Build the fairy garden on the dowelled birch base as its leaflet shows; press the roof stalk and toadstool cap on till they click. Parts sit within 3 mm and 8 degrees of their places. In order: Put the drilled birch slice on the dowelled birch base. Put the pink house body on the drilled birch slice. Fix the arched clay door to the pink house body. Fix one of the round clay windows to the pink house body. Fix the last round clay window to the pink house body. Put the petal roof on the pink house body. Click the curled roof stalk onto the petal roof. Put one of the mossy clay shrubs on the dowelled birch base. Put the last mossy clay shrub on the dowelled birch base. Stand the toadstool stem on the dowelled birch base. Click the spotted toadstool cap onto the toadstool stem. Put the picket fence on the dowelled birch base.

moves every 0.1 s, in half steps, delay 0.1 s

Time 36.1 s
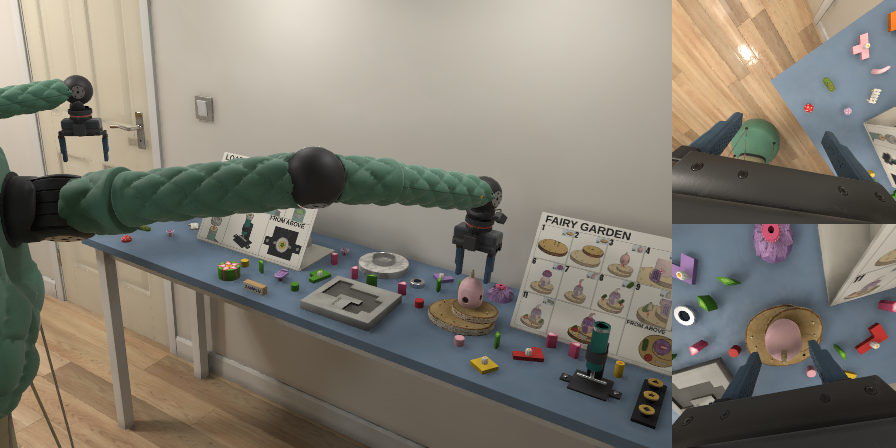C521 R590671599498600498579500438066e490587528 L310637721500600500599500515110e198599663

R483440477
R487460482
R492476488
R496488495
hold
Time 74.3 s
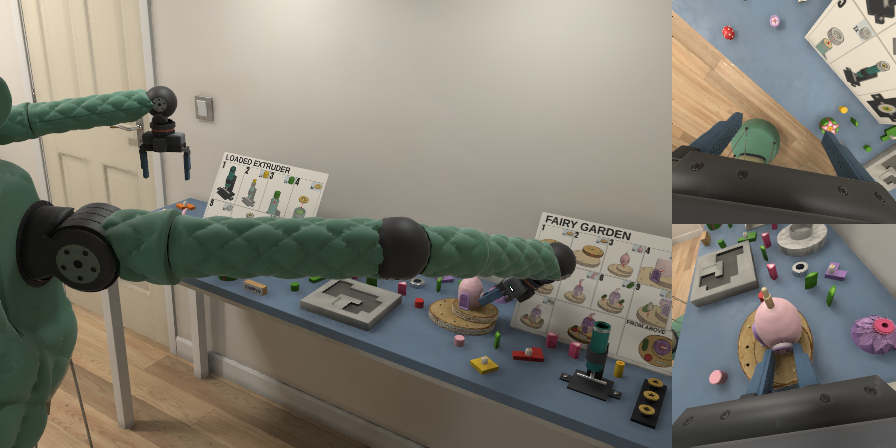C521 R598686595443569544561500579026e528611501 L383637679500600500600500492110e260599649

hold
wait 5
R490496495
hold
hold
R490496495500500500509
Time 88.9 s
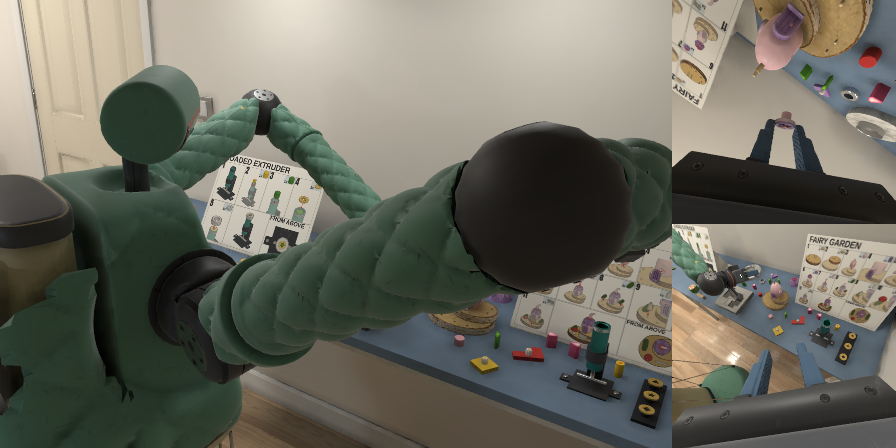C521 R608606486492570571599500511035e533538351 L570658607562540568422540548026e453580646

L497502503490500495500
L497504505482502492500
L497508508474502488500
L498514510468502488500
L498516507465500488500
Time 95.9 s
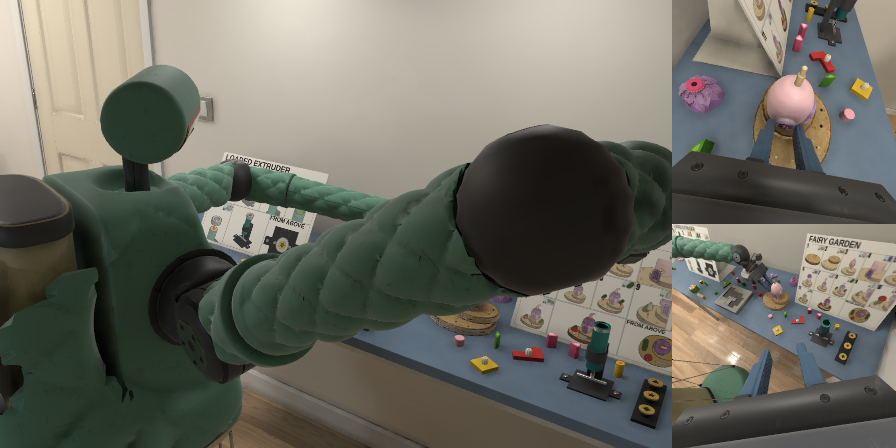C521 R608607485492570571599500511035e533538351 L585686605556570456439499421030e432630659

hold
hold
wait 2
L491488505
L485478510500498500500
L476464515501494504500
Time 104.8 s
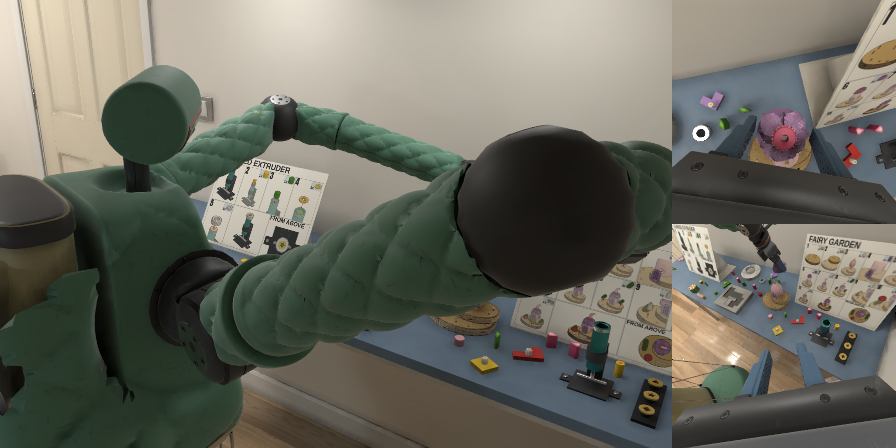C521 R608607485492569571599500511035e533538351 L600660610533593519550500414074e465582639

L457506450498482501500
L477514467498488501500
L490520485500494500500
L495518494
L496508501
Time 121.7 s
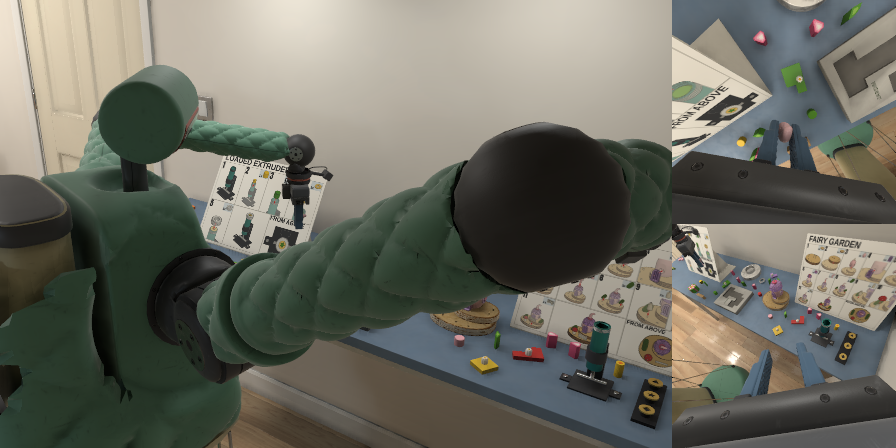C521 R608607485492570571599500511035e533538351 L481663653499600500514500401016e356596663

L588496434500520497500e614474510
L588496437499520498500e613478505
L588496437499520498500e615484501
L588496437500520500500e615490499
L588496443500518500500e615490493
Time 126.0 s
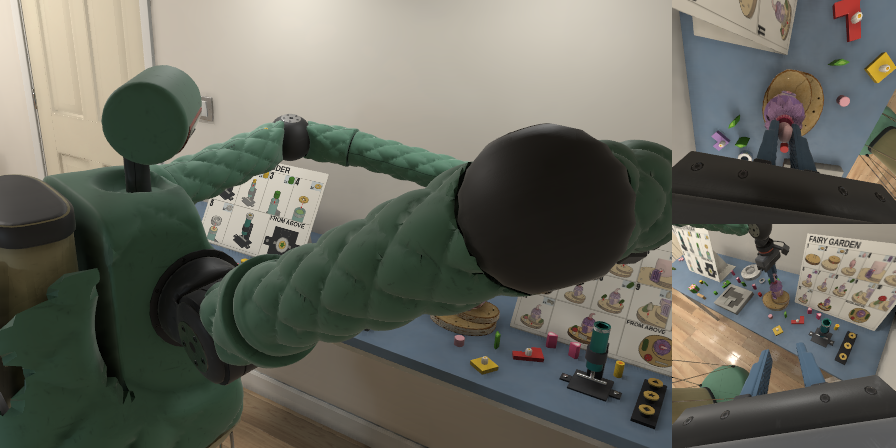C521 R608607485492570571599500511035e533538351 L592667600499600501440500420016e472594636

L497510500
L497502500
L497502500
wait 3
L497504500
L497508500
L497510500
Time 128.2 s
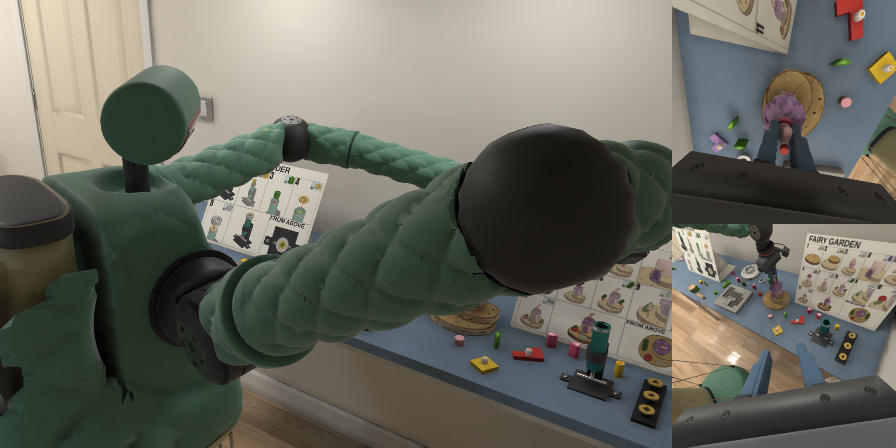C521 R609607485492570571599500511035e533538351 L592669600498600501440499420016e472595636

L497490500
hold
hold
hold
hold
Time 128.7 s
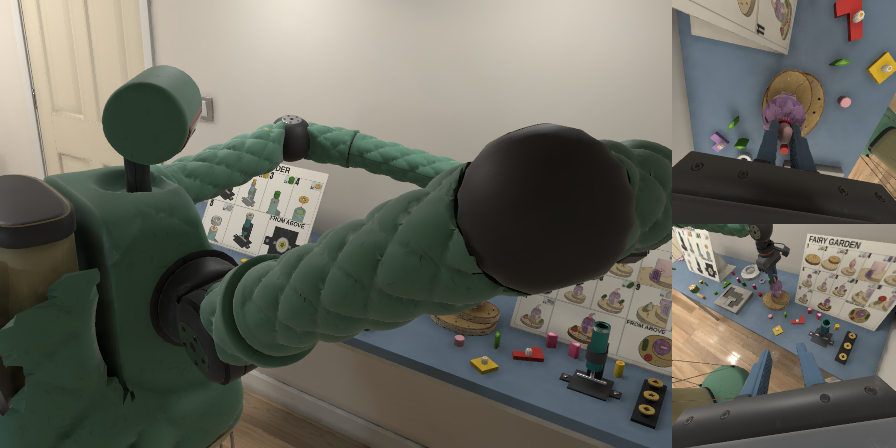C521 R608607485492570571599500511035e532538351 L592669600499600501440500420016e472594636

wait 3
L497498500
L497500500
L497500500
L497498500500500500510
hold
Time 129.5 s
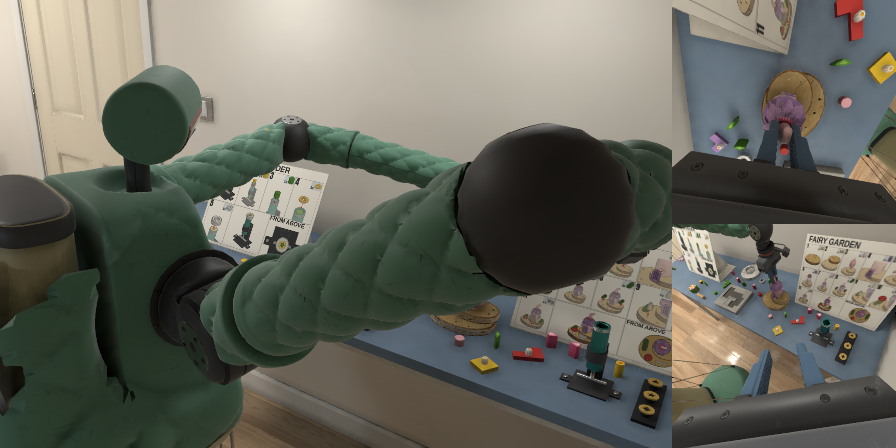C521 R608607485492570571599500511035e532538351 L592669600499600501440500420016e472594636

hold
hold
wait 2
L497486500
L497470500
L496446501e506478489
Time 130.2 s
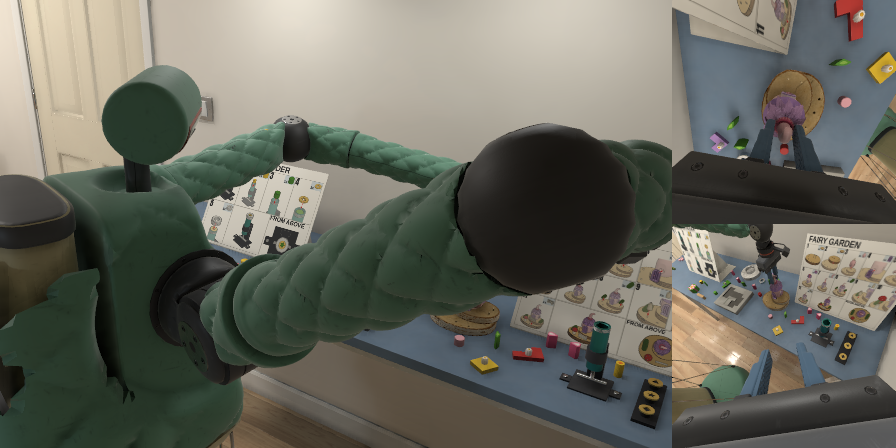C521 R608607485492570571599500511035e533538351 L592669600498600501440500420026e472594636

L497426505500498500540e505468488
L496406522500496497540e499464493
L491404542500492497540e487468500
L487400559502490496521e484466503
L482404565502488496500e481468506
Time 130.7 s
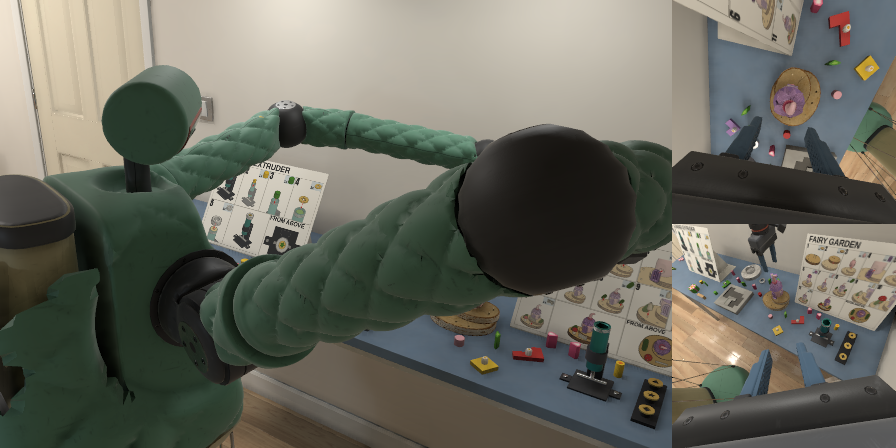C521 R608607485492569572599500511035e533538351 L591649604500600501443501418067e468584636

L468422570500490497500e471476515
L452436579500490497500e458482525
L437454580502490496500e445490534
L429462583502488496500e435492538
L424472584502488496500e435498538
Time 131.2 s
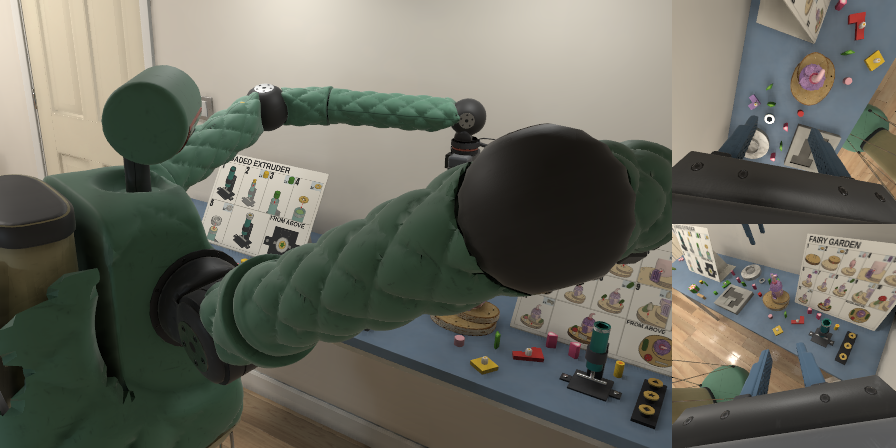C521 R608607485492569571599500511035e533538351 L582630623503600502451503413070e454576644

L423478582500490497500e434502536
L422482578500490497500e434504533
L420484579500490497500e430506532
L419486581500490497500e428510530
L419486578500490497500e430510526
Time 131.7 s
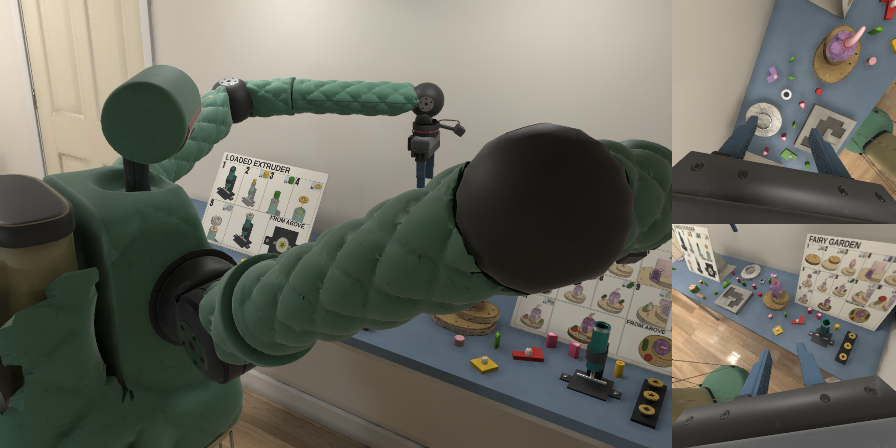C521 R608607485492569572599500511035e533538351 L561625645506600503460506408070e431574654

L418488579502490496500e429510525
L416490578502490496500e427514523
L418492576500490497500e432516519
L418494576500488497500e432516516
L419494575500488497500e432514513
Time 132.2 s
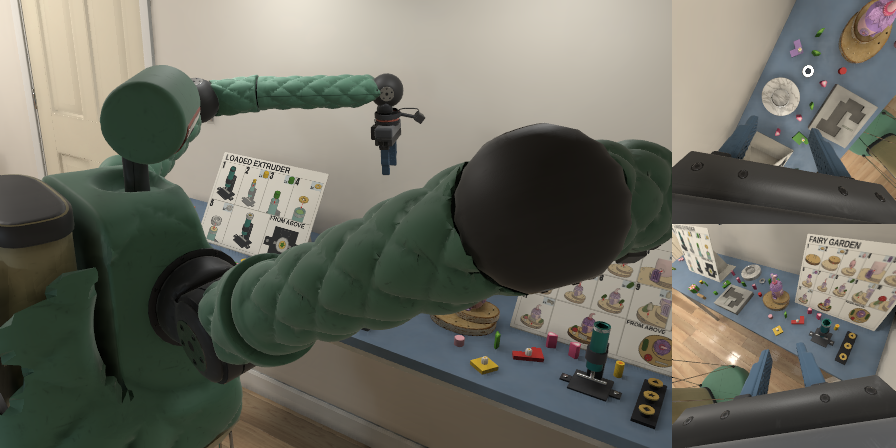C521 R608607485492569571599500511035e533538351 L539623666509599505469508405070e407577661

L418492576499490496500e434516512
L417494575499490496500e435522511
L415496576500490497500e438522508
L415496576500490497500e439520505
L416496578502490496500e439518503
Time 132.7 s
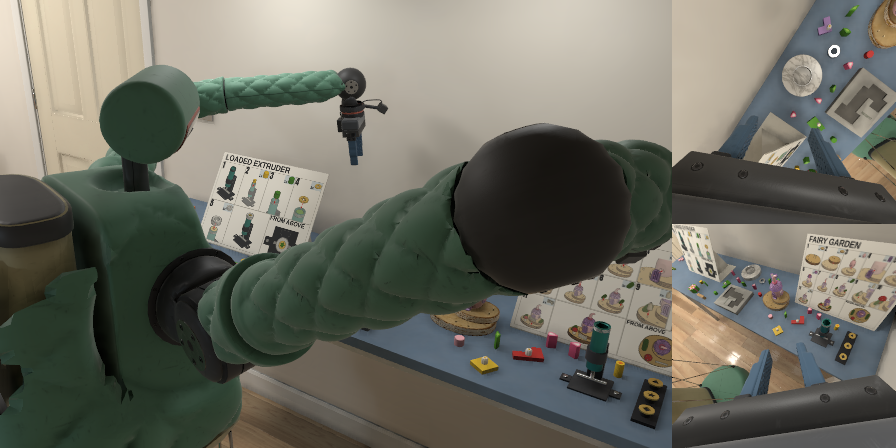C521 R608607485492569571599500511035e533538351 L517622686512599506479508403070e386581664

L417498575502490496500e446518502
L413498577499488496500e445520500
L417498575499488496500e449518499
L417498575500490497500e453518498
L417498575500490497500e455520497
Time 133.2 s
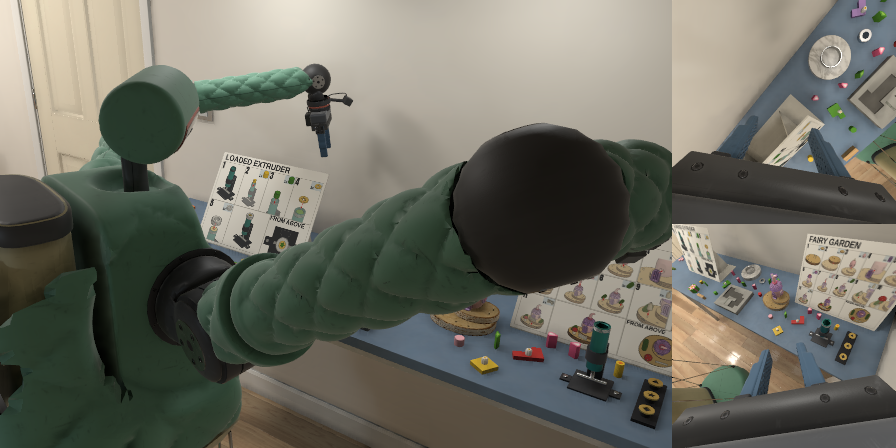C521 R608607485492570571599500511035e533538351 L495622706516599507490509401070e367586664

L417500575500490494500e461518497
L417502575500490494500e458518494
L417502572500490497500e468520496
L414504574500488497500e470518496
L417506575499490496500e471512494
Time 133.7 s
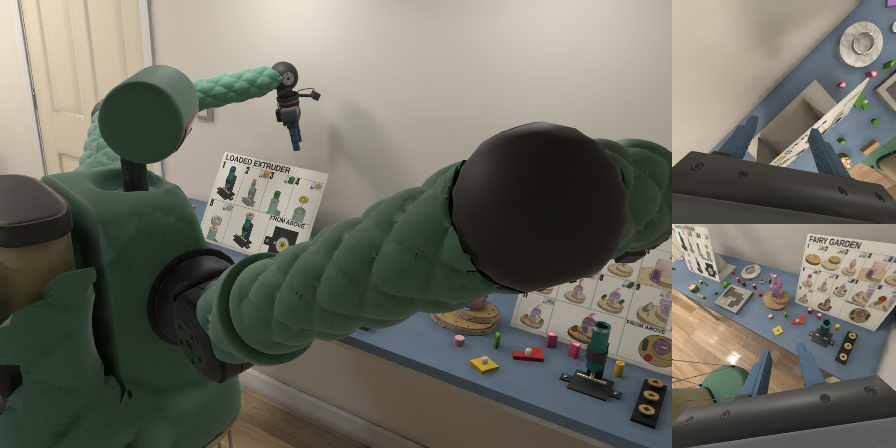C521 R608607486492570571599500511035e533538351 L473623726519598508499508400070e353591662

L417506572499490496500
L417508572500490497500
L417512572500490497500
L417514572502490496500
L417518569500488494500e487510498
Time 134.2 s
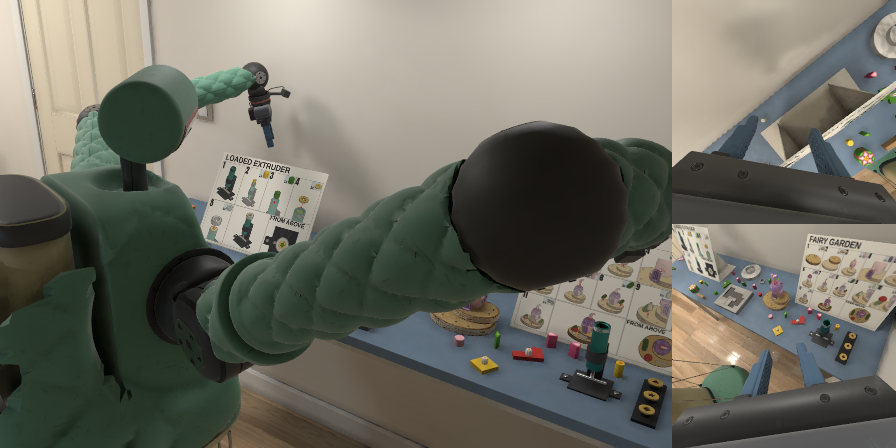C521 R608607486492570571599500511035e533538351 L450626746522597509509507401070e344595660

L417520569499488496500e493508498
L420522566500490497500e501508502
L418532568500490497500e505512503
L423538564500490494500e507512505
L425546560500490494500
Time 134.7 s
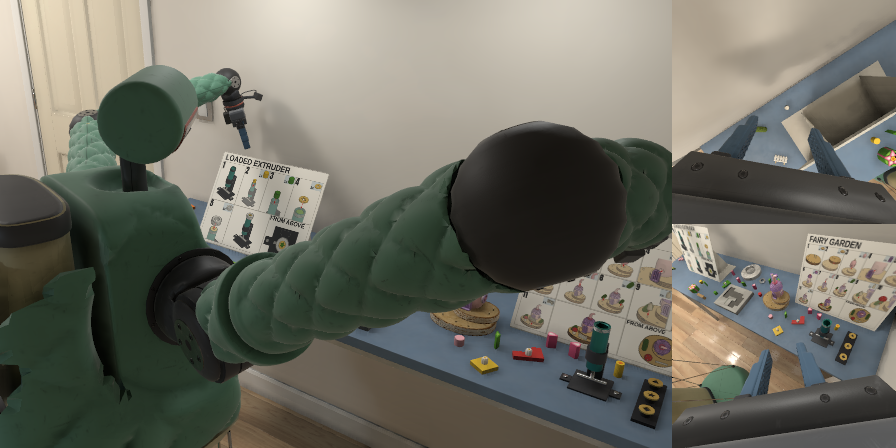C521 R608607486492570571599500511035e533539351 L428633765525596510519506402070e340599659

L431558552499490496500
L439574542499488496500
L457586527500490497500
L472596511500490497500
L480604501499490496500e497524500
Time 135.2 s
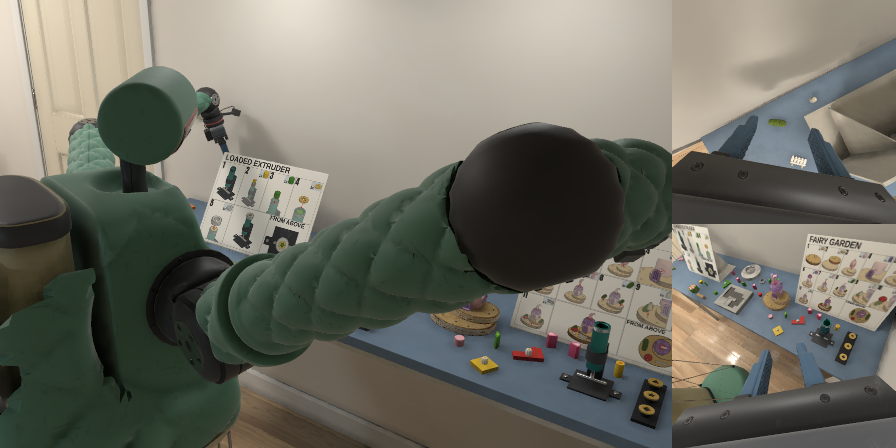C521 R608606486492570571599500511035e533539351 L411652778528595511528503404070e339605659

L482602497500490494500
L485602497500490494500
L489598496499490496500
L492582497499492496500
L492564497500494497500
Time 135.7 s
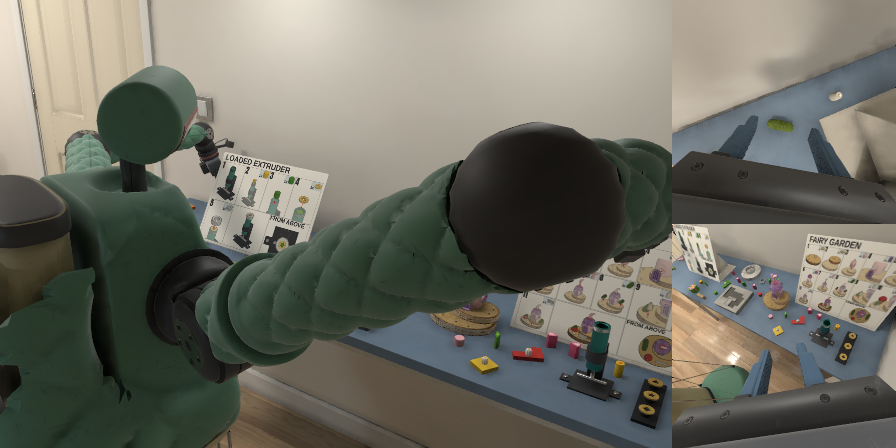C521 R608606486492570571599500511035e533539351 L406681779531594513537501407070e336612658

L495544497
L499524496
L500508497500500500500
hold
hold
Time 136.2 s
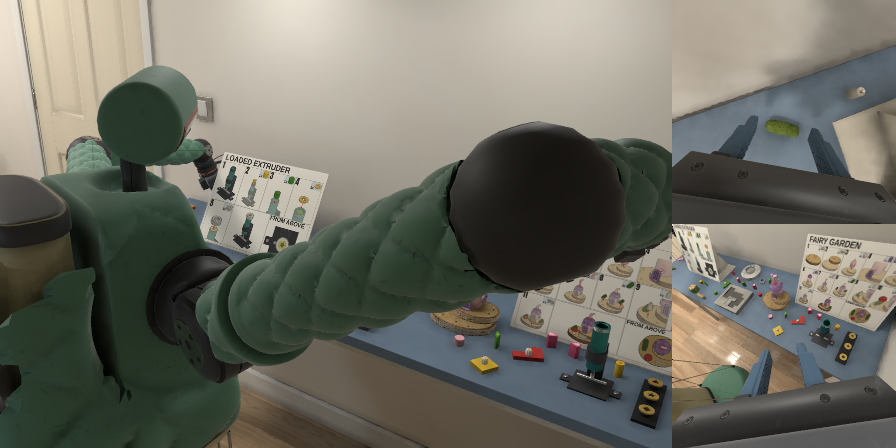C521 R608606486492570571599500511035e533539351 L405692779531594514539500408070e336616658

L500494497
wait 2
L502494496
L503494495
L502494493
hold
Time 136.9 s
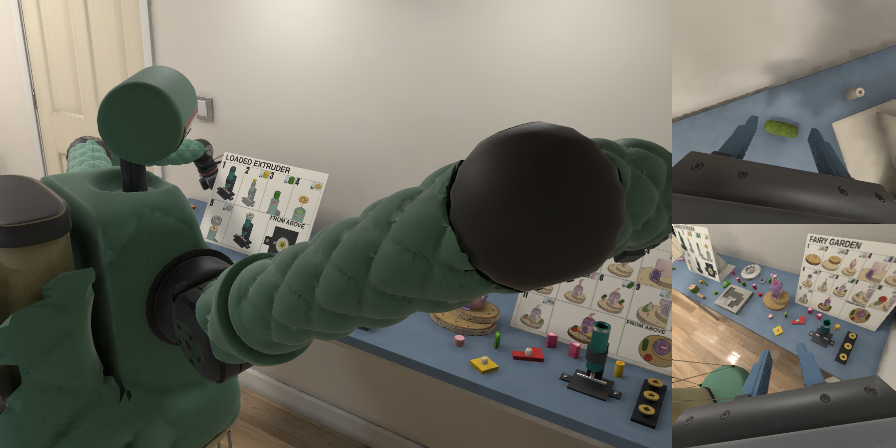C521 R608607486492570571599500511035e533539351 L406692779531594514539500408070e336616658

L500494497
hold
hold
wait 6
L497504497500502500500e515500505
L497512497e518498508
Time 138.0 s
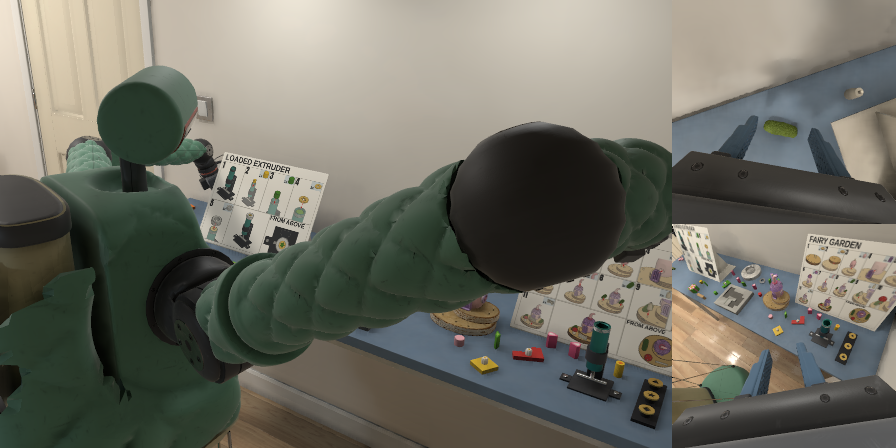C521 R608606486492570571599500511035e533539351 L406692778531594514539500408070e336616658

L499516498500502500500
L499516498
L500518497
L500518497
L500514497
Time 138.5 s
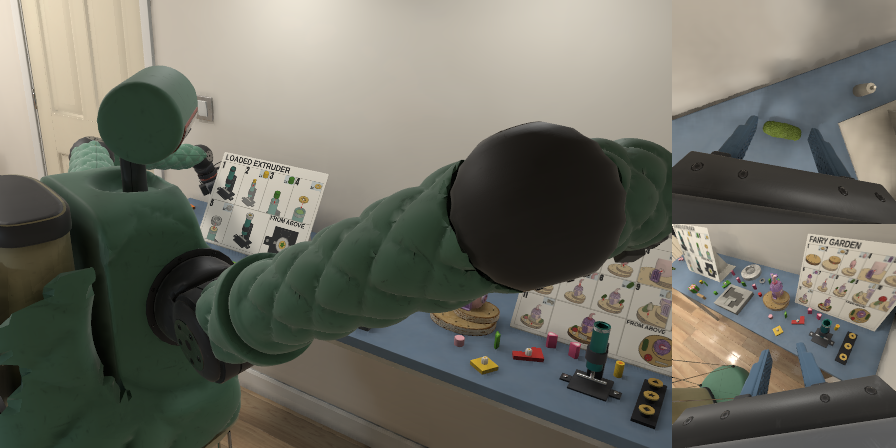C521 R608606486492570571599500511035e533539351 L406698778532594513538500408070e337616659

L500510497
hold
L499498496
L497494497500500500497
hold
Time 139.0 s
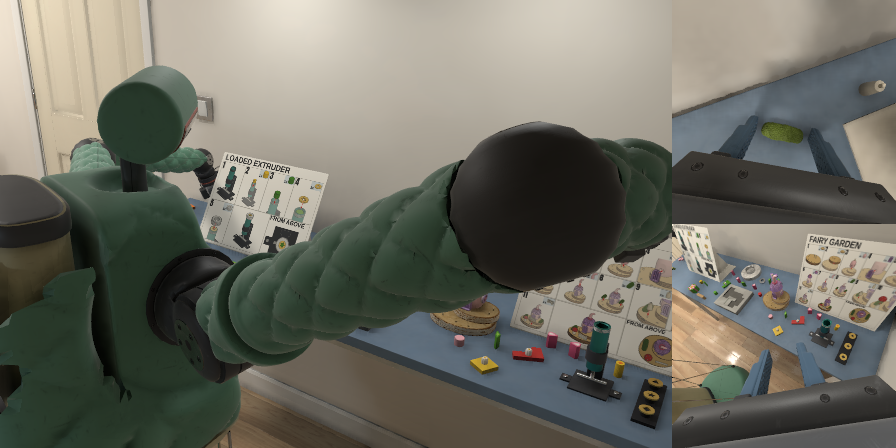C521 R608607486492570571599500511035e533539351 L406701778532594513538500408070e338617659

L500496497
L500496497500500500497
hold
L500494497500500500497
hold
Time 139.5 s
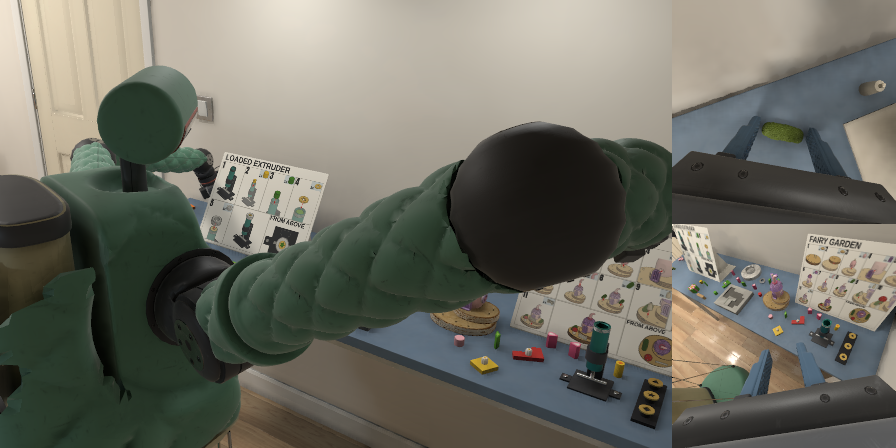C521 R608607486492570571599500511035e533539351 L406701779532594513538500408061e338617659

L500496497500500500497
hold
L499496496502500499497
hold
L497494497500500500497
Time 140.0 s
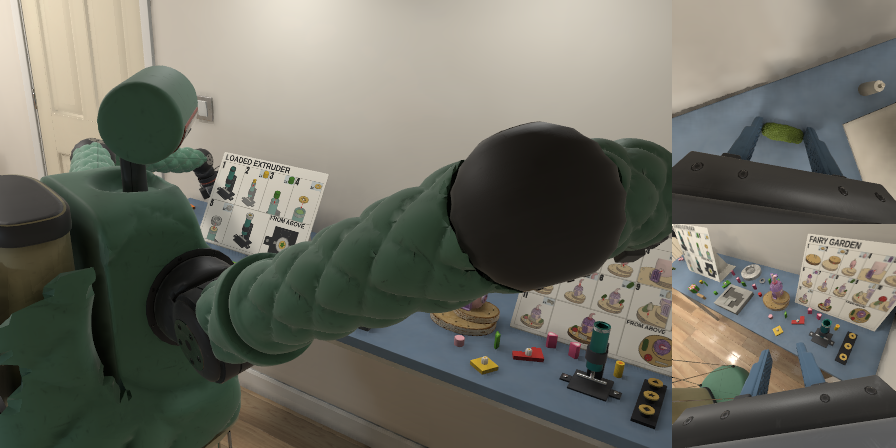C521 R608607486492570571599500511035e533539351 L406701778532594513538500408057e338617659

hold
L502496499500500500497
hold
hold
hold
L497484497
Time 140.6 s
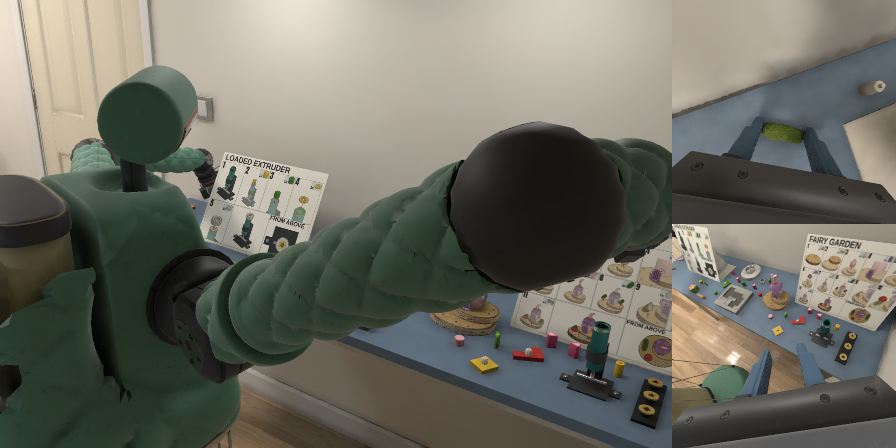C521 R608607486492570571599500511035e533539351 L406701779532594513538500408057e338617659

L496470495
L492448491500498500500
L484428485498494501500
L465412475497488503500
L450406467495482504500
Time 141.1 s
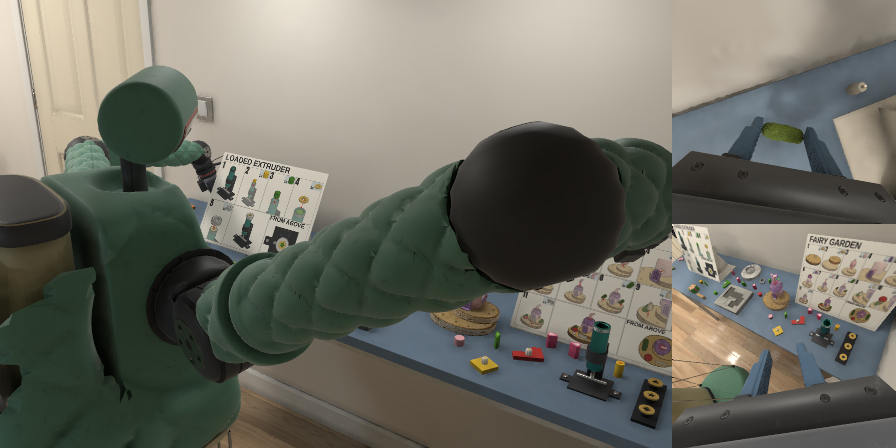C521 R608607486492570571599500511035e533539351 L404691777531594513540499408057e333615657

L443406462495482504500
L443408459494482502500
L447408454494482502500
L457410450495482504500
L479416433495480504500
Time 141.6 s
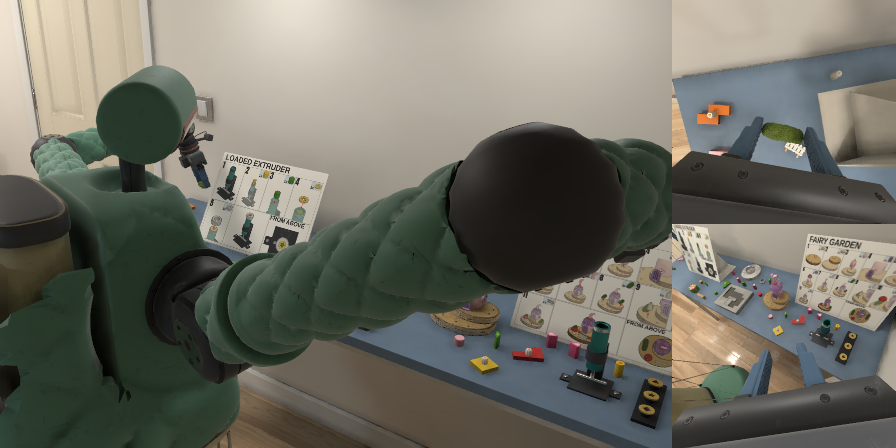C521 R608606486492570571599500511035e533539351 L390668767527595514555497416057e315613648

L506428418494480502500
L532440409494482502500
L547452407497482503500
L558464405497482503500
L564470405494482502500
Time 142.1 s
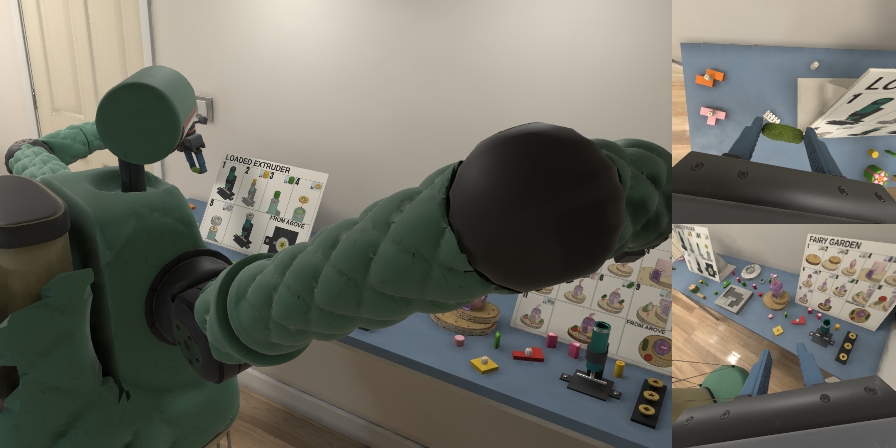C521 R608607486492570571599500511035e534539351 L393650747521597515569496428057e304615640

L569474409494482502500
L570478410497480503500
L572480412497482503500
L573484413496482501500
L574486415496482501500
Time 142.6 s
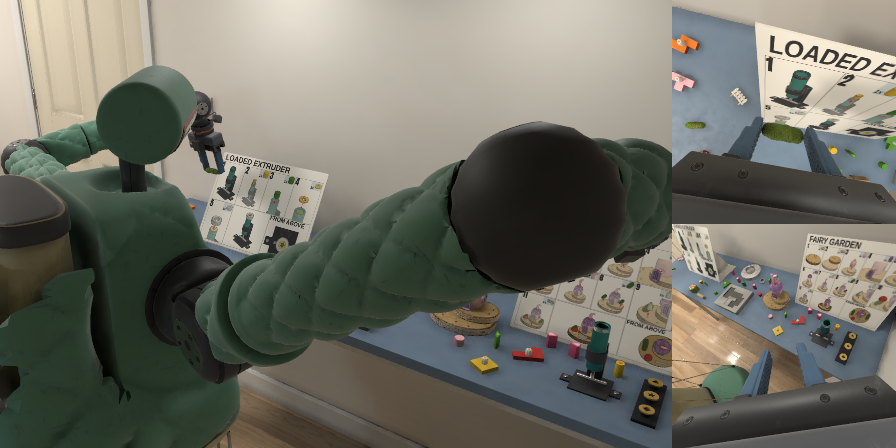C521 R608607486492570571599500511035e534539351 L410644723516597516581497441057e303614639

L577486412497482503500
L576488416497482503500
Re510500505 L576490416497480503500e543480529
L576492416497480503500e547476530
L585490408498480501500e558470534
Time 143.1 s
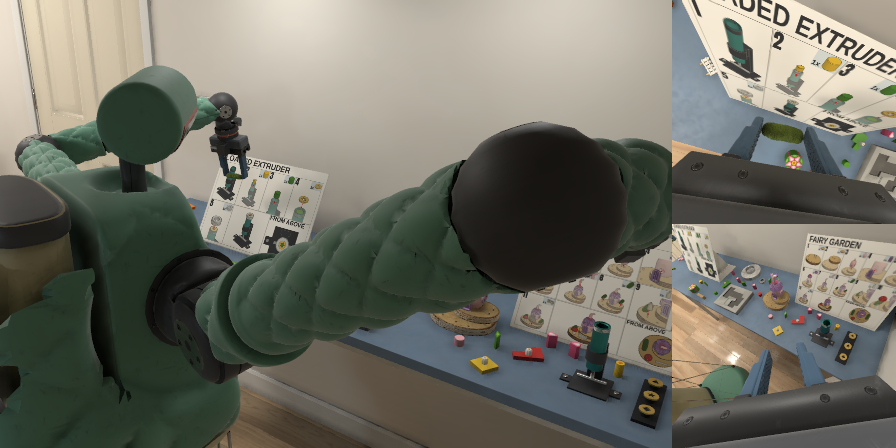C521 R608607486492570571599500511035e534539351 L430642703511598516590497456057e310612644

L583492413498482501500
L577492418497480503500
L577494418497480503500
L578494419498482501500
L577496421500482503500e585470535
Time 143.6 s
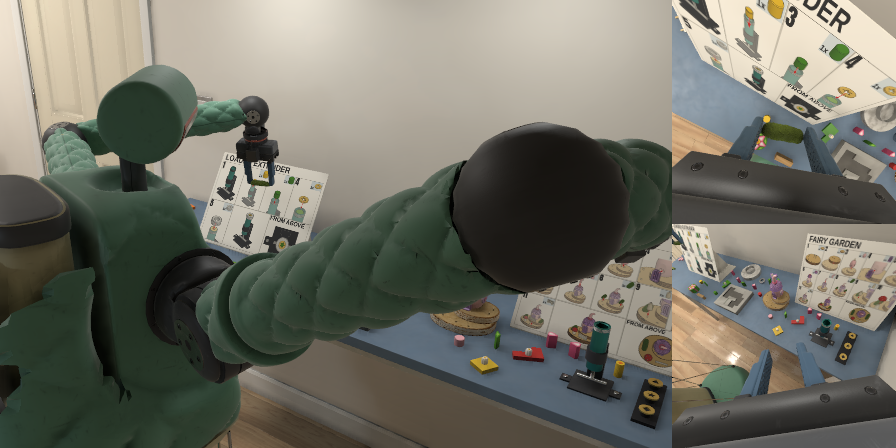C521 R608607486492570571599500511035e534539351 L452640680506598517596499474057e326605653

L580496418500480503500e593464534
L577496421500482500500e593464528
L578496422500482500500
L578496422501482502500
L578498422500480503500
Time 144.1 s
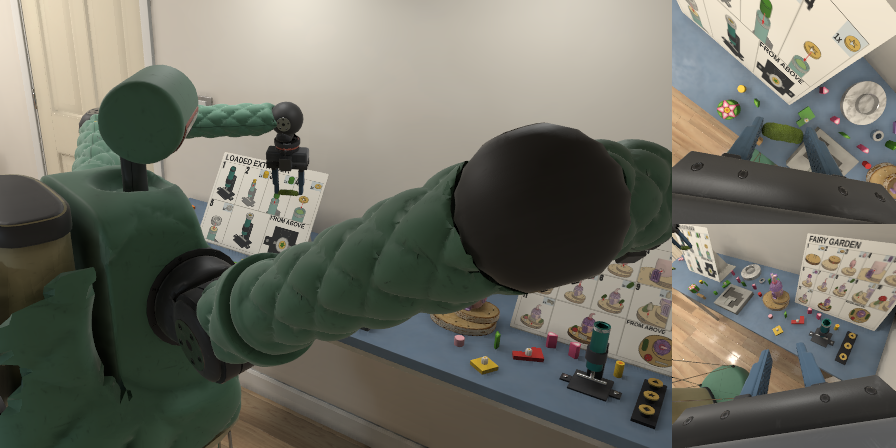C521 R608607485492570571599500511035e534538351 L476640658500598518600501493057e354595663

L578500422500480503500e615472517
L578498425500482500500e614470510
L580498421500482500500e620468505
L577498423501482502500
L579500424501480502500
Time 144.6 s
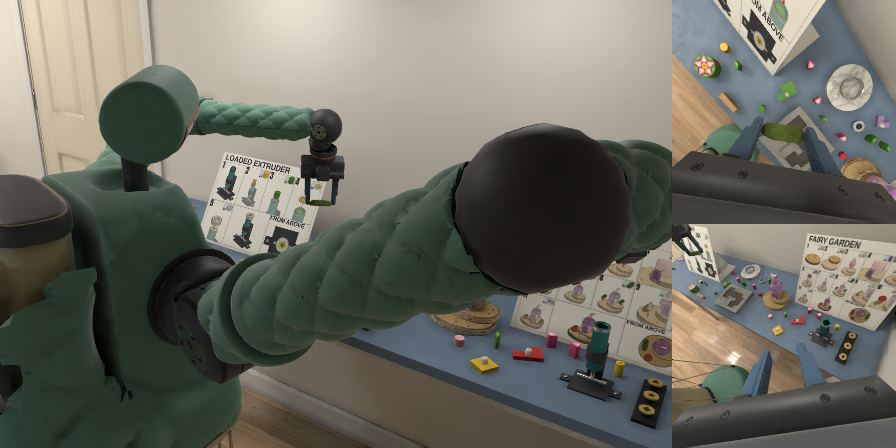C521 R608607485492570571599500511035e533538351 L496640639495598518600503509057e377588665

L581502425501480502500
L579502426503482500500e623482484
L579502426503482500500e625480477
L579502426501482502500e626486471
L582504427501480502500e624490467
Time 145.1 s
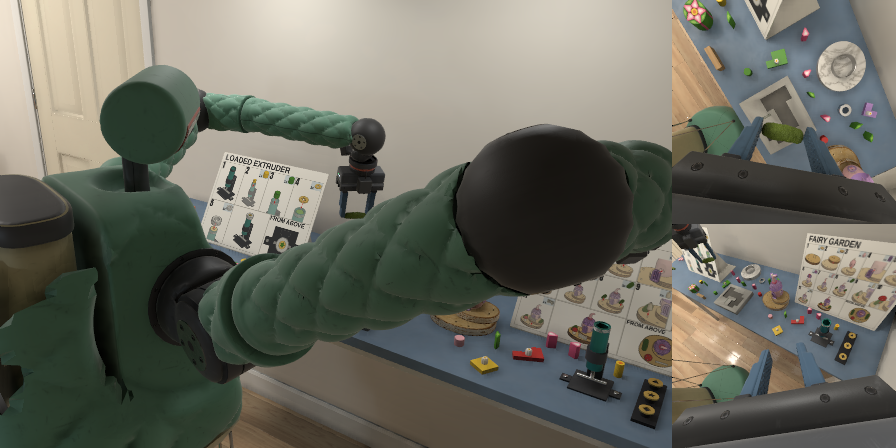C521 R609607485492570571599500511035e533538351 L518641620490598519596505527057e409583662

L582504429503480500500e620494462
L582504429503482500500e618494456
L582506432503482500500
L583508431503482500500
L584510432503482500500
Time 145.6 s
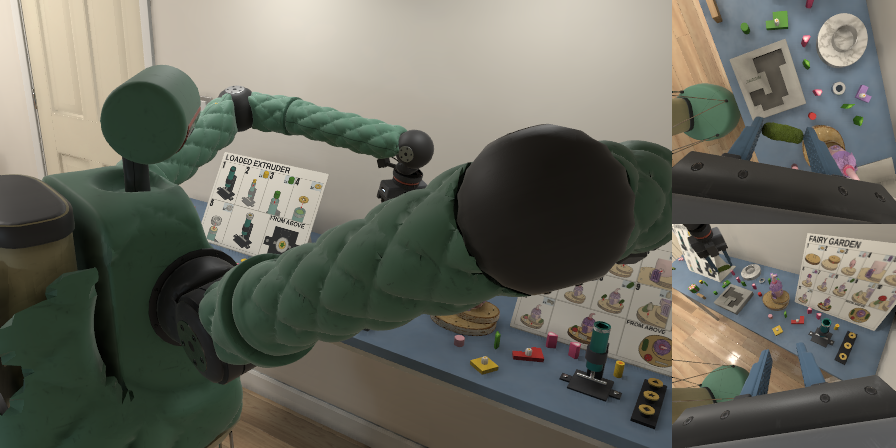C521 R609607485492570571599500511035e533538351 L542643601485597519590506544057e440580652

L587512435504480502500e613506435
L585514440506480500500e609510430
L585516442504482499500e602514428
L587524448504482499500e601522424
L592530457506482500500e598530421
